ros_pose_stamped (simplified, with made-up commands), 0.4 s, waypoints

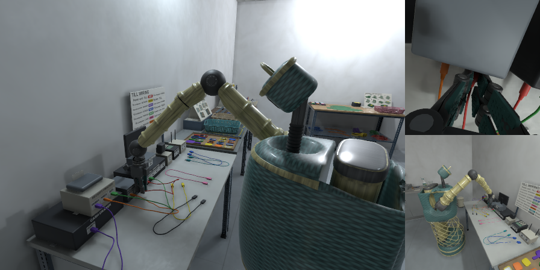R 732 120 849, 1 -1 -100, 34 -94 1, 10. Base. Camera -106 699 1474, 58 -76 -31, -79 -61 2
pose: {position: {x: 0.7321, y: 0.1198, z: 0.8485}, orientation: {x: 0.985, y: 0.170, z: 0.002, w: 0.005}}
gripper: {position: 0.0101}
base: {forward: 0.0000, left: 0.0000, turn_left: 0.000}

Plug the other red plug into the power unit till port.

pose: {position: {x: 0.7313, y: 0.1198, z: 0.8482}, orientation: {x: 0.985, y: 0.171, z: 0.000, w: 0.002}}
gripper: {position: 0.0253}
base: {forward: -0.0001, left: 0.0000, turn_left: 0.000}
